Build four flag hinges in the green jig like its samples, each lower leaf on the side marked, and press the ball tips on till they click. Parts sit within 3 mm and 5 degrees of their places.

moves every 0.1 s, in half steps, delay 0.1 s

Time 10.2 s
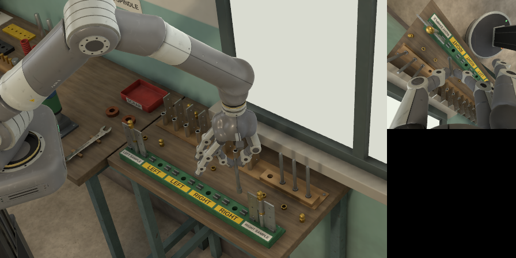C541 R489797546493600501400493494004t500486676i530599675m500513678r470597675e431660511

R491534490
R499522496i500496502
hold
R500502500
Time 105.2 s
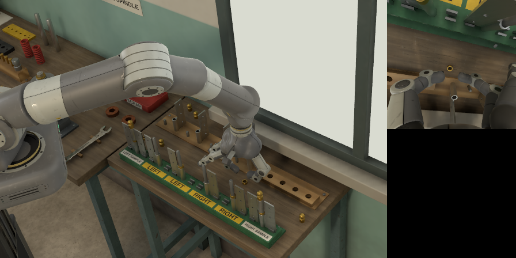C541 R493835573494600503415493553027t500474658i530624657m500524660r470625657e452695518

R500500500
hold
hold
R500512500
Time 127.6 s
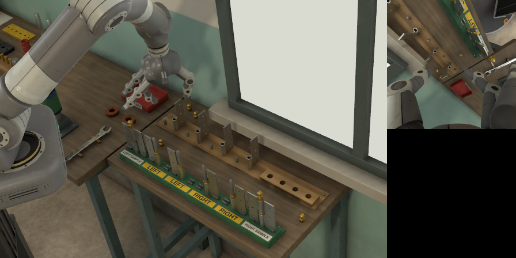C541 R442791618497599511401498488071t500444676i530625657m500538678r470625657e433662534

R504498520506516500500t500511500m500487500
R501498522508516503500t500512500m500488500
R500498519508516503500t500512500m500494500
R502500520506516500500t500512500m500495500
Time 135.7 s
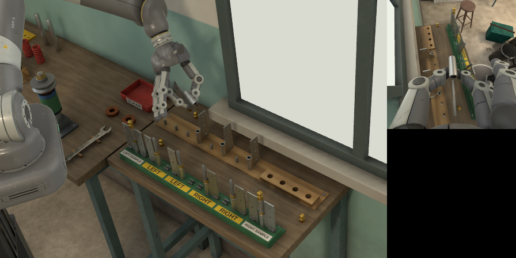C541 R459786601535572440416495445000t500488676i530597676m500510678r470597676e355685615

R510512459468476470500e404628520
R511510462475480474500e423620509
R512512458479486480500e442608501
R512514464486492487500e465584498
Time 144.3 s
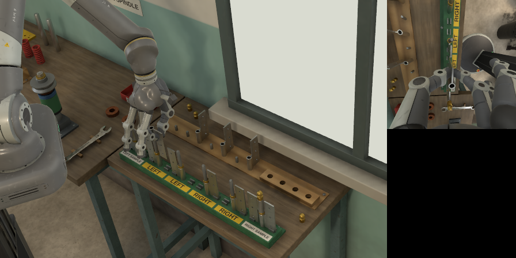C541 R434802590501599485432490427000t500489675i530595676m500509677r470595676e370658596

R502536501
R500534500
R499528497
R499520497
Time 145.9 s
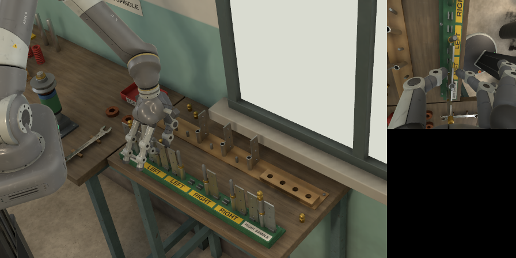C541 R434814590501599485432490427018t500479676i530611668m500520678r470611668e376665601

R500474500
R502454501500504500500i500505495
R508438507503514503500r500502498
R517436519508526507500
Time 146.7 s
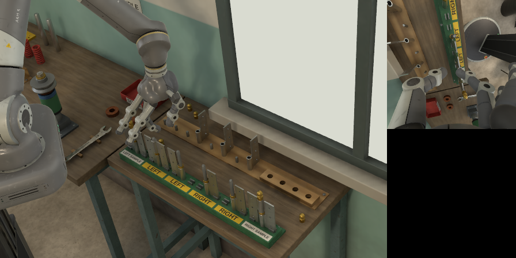C541 R439797596492600495414491450019t500478676i530624657m500521678r470624657e377657594

R539488541520552505500
R536494542520554503500
R536500542521554501500
R536504542520554498500
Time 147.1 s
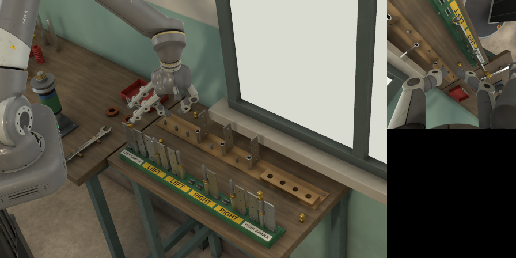C541 R448794606490599513401491488019t500478676i530624657m500521678r470624657e385657591

R536508542518554496500
R534514543519554494500
R531520540518552491500
R527526537517550489500
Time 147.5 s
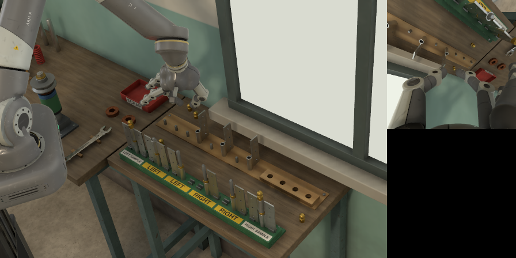C541 R456796616501596529405492529019t500478676i530624657m500521678r470624657e389658590

R523530531515546488500
R517536523511538491500e499522521
R512542515506526494500
R506546508504514495500
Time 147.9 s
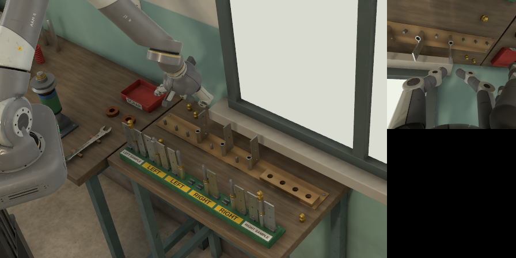C541 R462803623518592536420493559019t500478676i530624657m500521678r470624657e389661593

R503534503501506496500
R500520500
R498508499
hold
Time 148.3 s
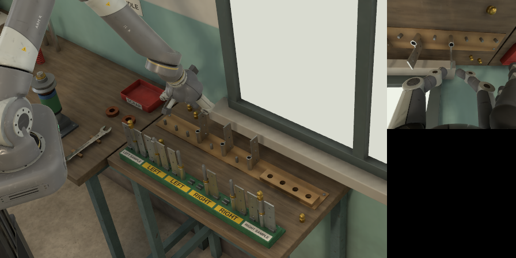C541 R463810624523591535424494565019t500478676i530624657m500521678r470624657e391666597

hold
R498518499
R498538499
R499550497
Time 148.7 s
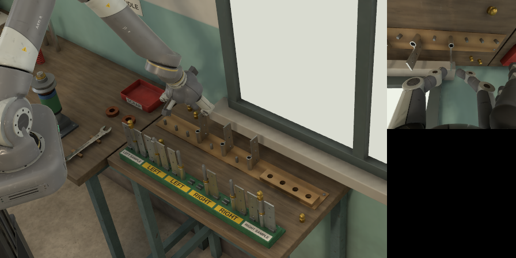C541 R463812624523591536424494565019t500478676i530624657m500521678r470624657e391668598

R499556497
R497560497503500499500e510554531
R498560499t500504500m500496500e506556532
R500554500
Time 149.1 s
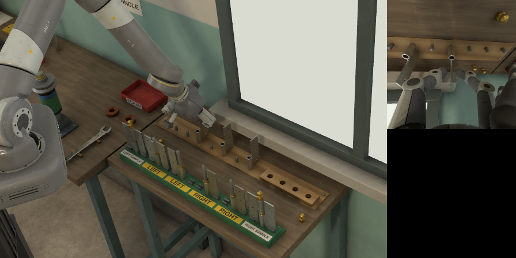C541 R462824624523590536424494565019t500478676i530624657m500521678r470624657e394678604

R498544499t500505500m500495500
R501528498t500505500m500495500
R500514500t500504500m500495500
R498508499t500504500m500495500
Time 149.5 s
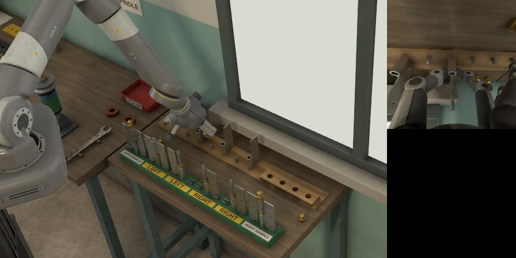C541 R463834624523590536424494565010t500483676i530624657m500515678r470624657e396687607

Rt500504500m500495500
Rt500504500m500495500
R500500500t500501500m500499500
Rt500503498i500499501m500494497r500498502
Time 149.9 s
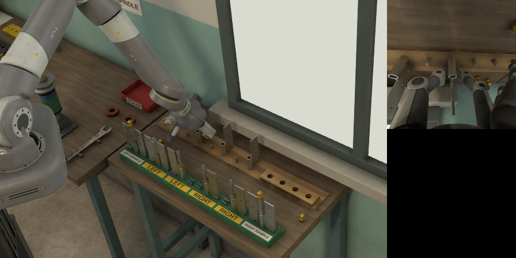C541 R462835624523590536424494565001t500486676i530624657m500510679r470624657e396688608

Rt500507496i500496504m500488494r500493506
R500496500t500509496i500493506m500486493
R500478500t500507497i500492506m500488495r500492506
R500456500500498500500i500492506m500489495r500492506
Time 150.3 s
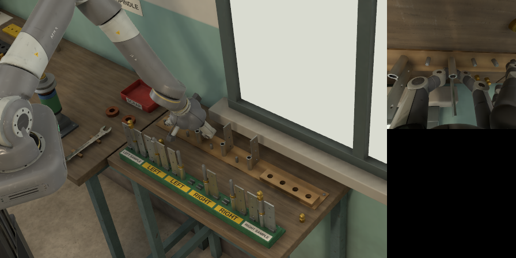C541 R462835624523590536424494565000t500487675i530619661m500509677r470618662e396688608

R501432496498488499500t500506498i500492506m500490496r500492506
R502416494497476501500i500492505m500491496r500492505e490436467
R505416493494462506500i500492505r500492505e491446471
R505424491489450509500i500492505r500492505e495462477
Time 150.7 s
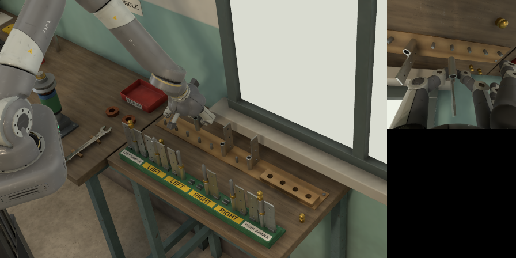C541 R462819624518591538416494554000t500487675i530609668m500509677r470608669e394676602

R506430487480448508500t500505498i500492504r500492505e487478489
R505432485474450508500i500492504m500492497r500493504e481490500
R506436483470452509500i500493504r500496502e480498508
R505442480464454507500i500495503
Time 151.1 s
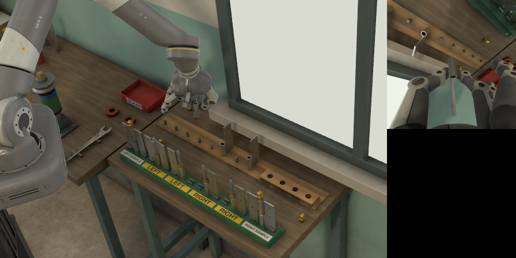C541 R463803621499596527402494519000t500487675i530600673m500509678r470600675e391670600

R506450477461456503500i500495503r500498500
R504454476458458500500
R501460473455462495500r500497501
R501466473455464491500
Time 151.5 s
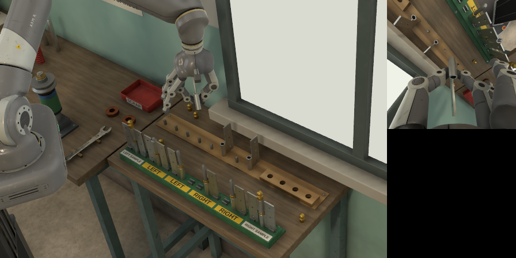C541 R464793614494600495401493488000t500487675i530595676m500510678r470597675e386672603

R500472470455466489500
R500478468454466486500
R498484468453466482500
R497490467454468480500
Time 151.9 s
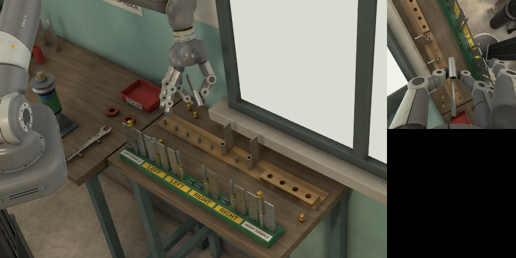C541 R464787607509592463407494464000t500487675i530594677m500510678r470595676e374679610

R495496466455470476500
R497500465455472472500
R497502465457472470500
R497504467460472469500
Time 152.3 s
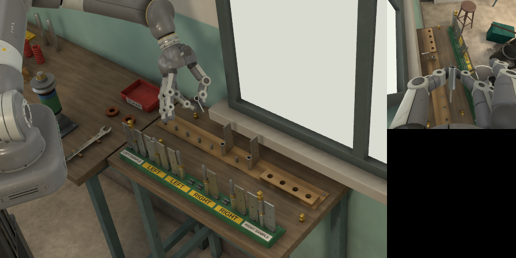C541 R464786599535572440416496446000t500487675i530594677m500510678r470595676e355693618

R497508467464476471500e402630508
R498510468469480472500e414632498
R500510468476484477500e435604492
R500512468483488481500e451580487
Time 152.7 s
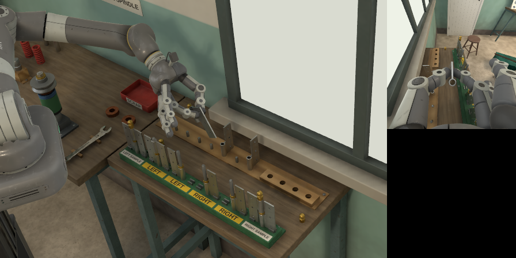C541 R464787592558546433426497433000t500487675i530594677m500510678r470595676e335718620

R500514475491494489500
R500514483495498496500
hold
R501502498
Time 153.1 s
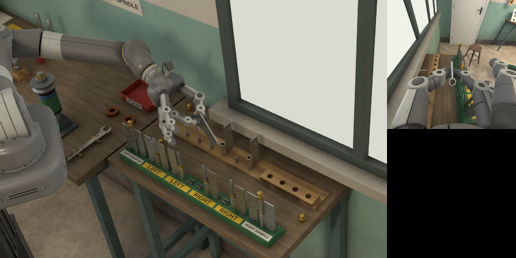C541 R464789587564537433429497430000t500487675i530594677m500510678r470595676e328730618

hold
hold
Rt500504499m500493497
Ri500502499r500501500
Rt500503499i500503498m500494497r500503499
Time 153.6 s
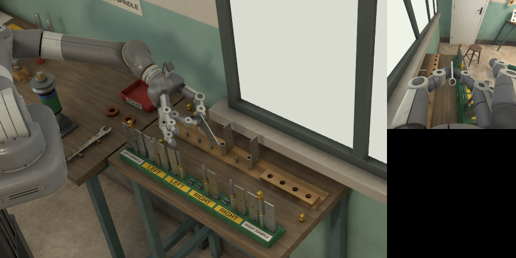C541 R464790587564538433429497430000t500487675i530594677m500510678r470595676e328730618

Ri500505498r500504498
Ri500505498r500504498
Ri500505498m500495498r500504498
Ri500504498r500504498
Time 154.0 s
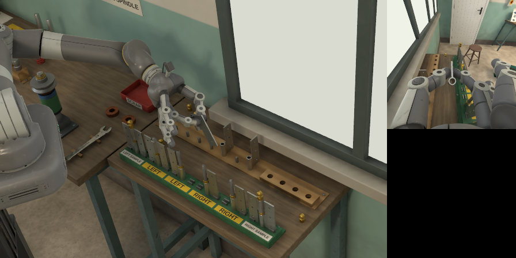C541 R464790587564538433429497430000t500487676i530599674m500510678r470599674e328730618

Ri500503498r500504498
hold
Ri500502499
Ri500502499r500502499
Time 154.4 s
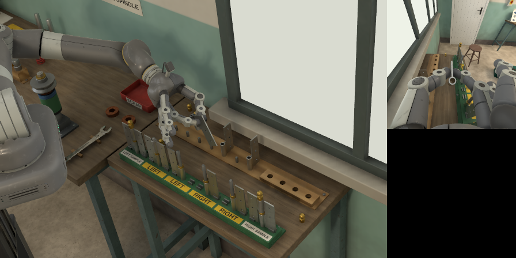C541 R464790587564538433429497430000t500487676i530603672m500510678r470603672e328730618

hold
hold
R499498497505500504500
R499498497511498510500t500502499i500502499r500501499
R498498495515500518500m500496498r500502499
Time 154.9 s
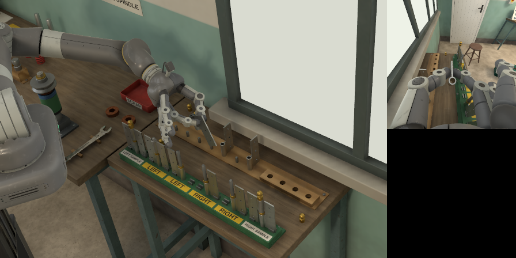C541 R464789587563541434429497430000t500487676i530605671m500510678r470605672e329729618

R498498495520500522500r500502498
R499496496521500524500i500501499
R498496493523500525500i500501499r500501499
R498498493523500525500
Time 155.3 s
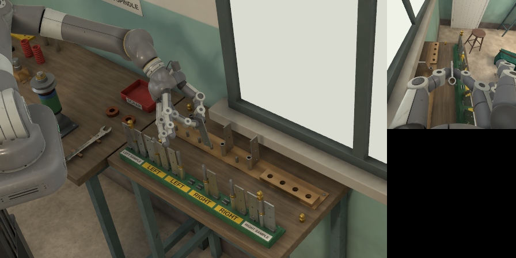C541 R464790586555560442430496429000t500487676i530606670m500510678r470606670e335710619

R498498493522500527500
R498496493522500527500
R500496494523502525500
R498498493523502525500
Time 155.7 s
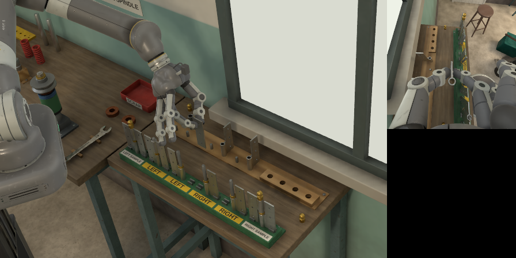C541 R463790585541579454431495428000t500487676i530607670m500510678r470608669e348687615

R500498494523500525500
R500498494522500527500
R500498494522500527500
R500500494523500525500
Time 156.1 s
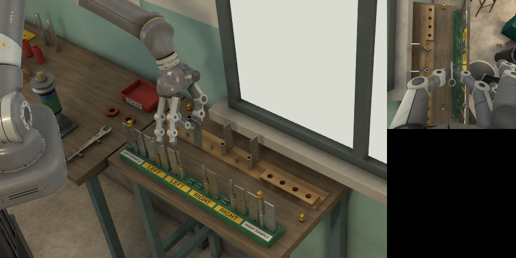C541 R462790584524592469431493428000t500487676i530607670m500510678r470608669e364669606

R500500494523500525500
R500498494522500522500
R500498494519500519500
R499500496514500515500
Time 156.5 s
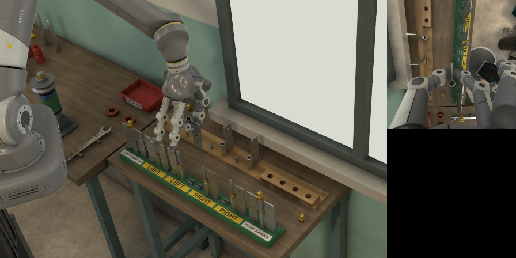C541 R462790583507599485433494426000t500487676i530607670m500510678r470608669e380659594

R501500498511500512500
R501500498507500509500
R499500497504500506500
R499498497503500503500
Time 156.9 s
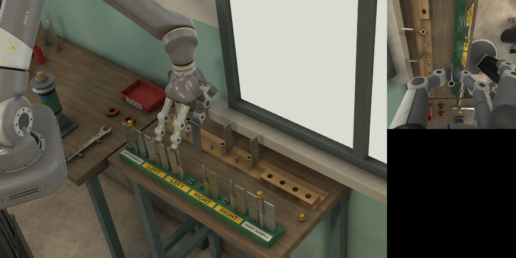C541 R462791582499600492433493426000t500487676i530607670m500510678r470608669e388656589

R500498500
hold
hold
hold
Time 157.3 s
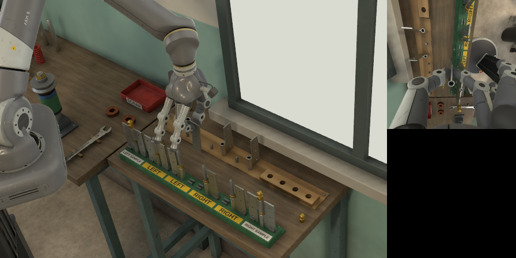C541 R462791583498600493433493426000t500487676i530607670m500510678r470608669e389656588

Rt500508496i500502499m500489495r500502499
Rt500516493i500501500m500477489r500501500
Rt500522489i500496502m500468482r500496503
Rt500522489i500493504r500493504
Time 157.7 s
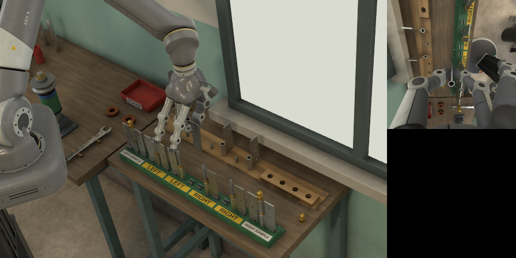C541 R462791583498600493433493426000t500488675i530609669m500509677r470609669e389656588

Ri500493504m500468482
Ri500492504r500495503
Rr500494503
hold
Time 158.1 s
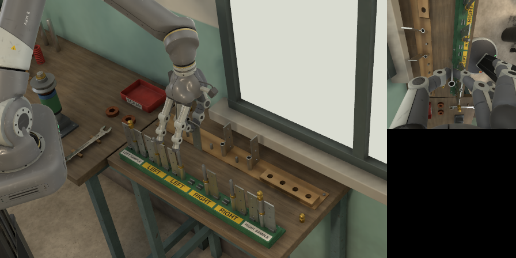C541 R462791582498600493433493426000t500488675i530599674m500509677r470602673e389656588

R499496497i500497501
R489488490497500497500r500497501
R476480479493500495500
R459492467492500493500
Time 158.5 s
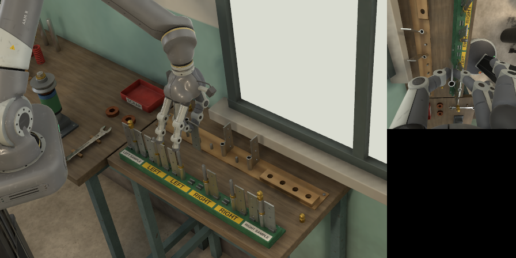C541 R460789581500600491433493426000t500488675i530595676m500509677r470596676e387655588

R451512458488500492500
R464532469489502494500
R484542486493502495500
R496536494
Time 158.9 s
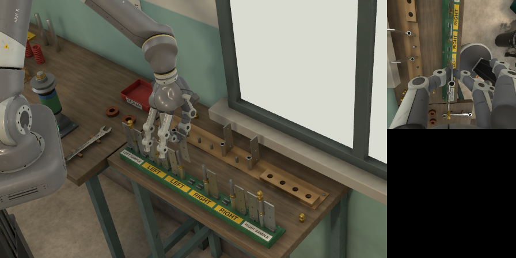C541 R452793574505599484432491427000t500488675i530595676m500509677r470595676e380653589

R499522497498500499500
hold
hold
hold
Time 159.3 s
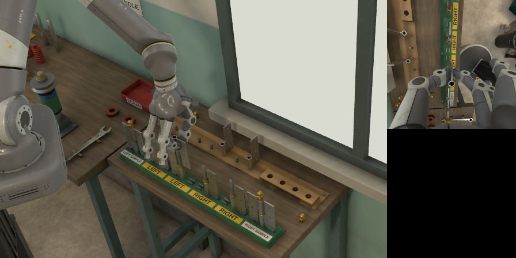C541 R452797573505598483432491427000t500488675i530595676m500509677r470595676e381657592

hold
R500500500
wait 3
R500500500
R502504501501500503500
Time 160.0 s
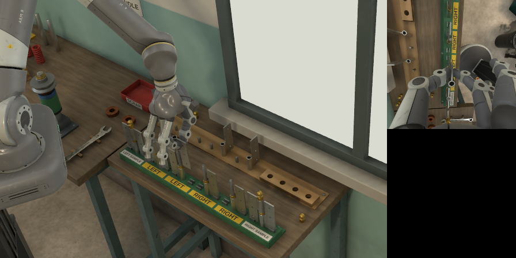C541 R452797573505598483432491427000t500488675i530595676m500509677r470595676e381657592

R502508501501500504500
R500510500
R497510501
R498508499
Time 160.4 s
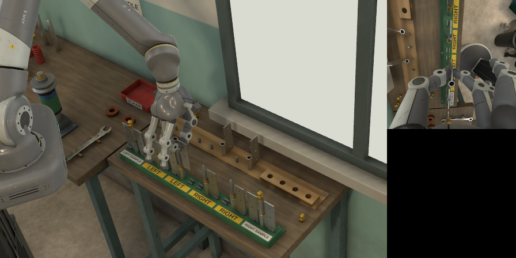C541 R452799573503599483432490427000t500488675i530595676m500509677r470595676e383658592

R501508498
R501508498
R500506500
hold
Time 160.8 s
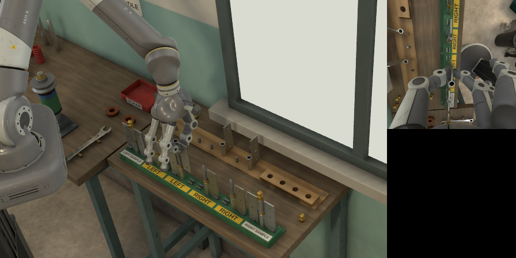C541 R452801573503599483432490427000t500488675i530595676m500509677r470595676e384659593

hold
hold
R500514500
R500530500
R500538500
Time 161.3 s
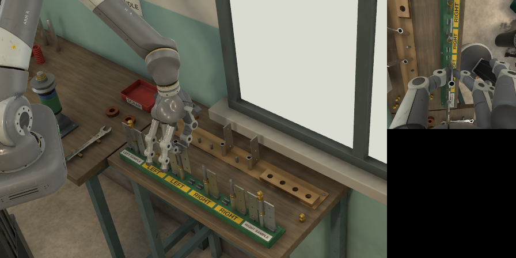C541 R452803573503599483432490427000t500488675i530595676m500509677r470595676e385660594

R500536500
R501528498
R500520500
R500514500
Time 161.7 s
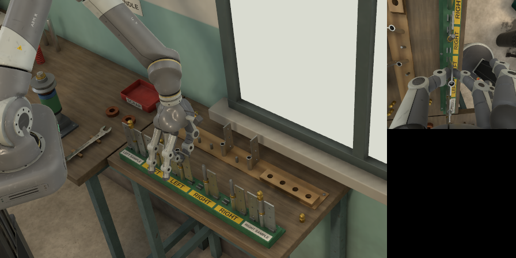C541 R452811573503598483432490427000t500488675i530595676m500509677r470595676e390665596

R500510500t500516492m500476487r500499500
R500506500t500506498m500491497r500499500
R500502500t500499500m500501500r500501500
R500500500t500498500m500502500r500501500
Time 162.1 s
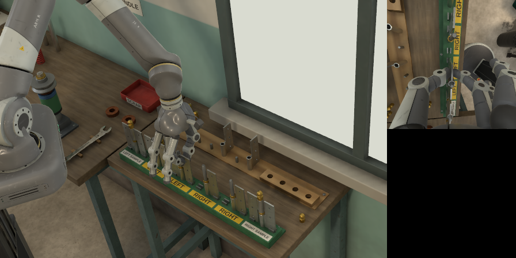C541 R452814573503599483433490427000t500488675i530595676m500509677r470594676e391666597

Rt500497499m500503499
Rt500496500m500503500
Rt500490500i500514493m500509500r500514492
Rt500493501i500517491r500517491
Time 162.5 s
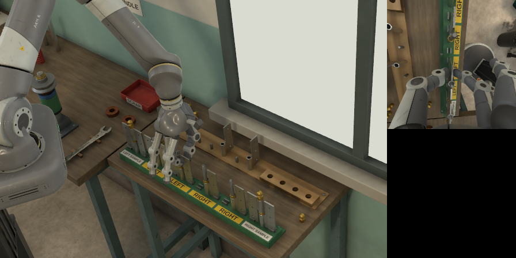C541 R452814574503599483432490427004t500485675i530595676m500512677r470595676e391666597

Ri500520488r500517490
R500496500t500498500i500516489r500515489
R500478500i500512491r500512490
R502458501t500499500i500507494r500509492
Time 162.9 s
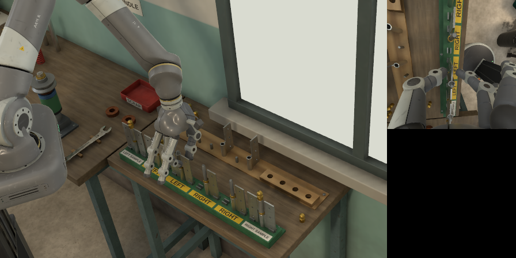C541 R452813573503599483432490427019t500478676i530617664m500520678r470615665e391666597

R507450509503506503500i500504496r500505496
R518450517505518504500r500503498
R529460527508532507500
R535472533513546511500
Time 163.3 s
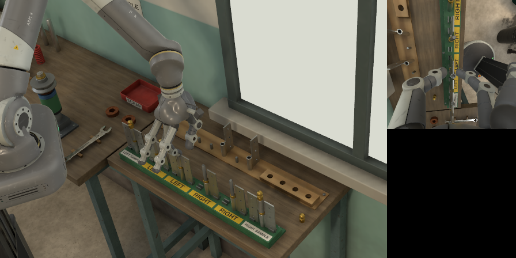C541 R454803575501599485428491431019t500478676i530624658m500520678r470624657e388661594

R539482535518552510500
R540486537520554509500
R538488536521556507500
R538492538521556505500
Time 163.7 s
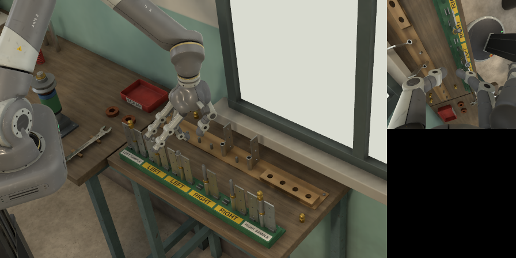C541 R462798584491600499408491462019t500478676i530624657m500521678r470625657e396662590

R539496539521554501500
R539500539522554499500
R535504540522556497500
R535506540521556495500
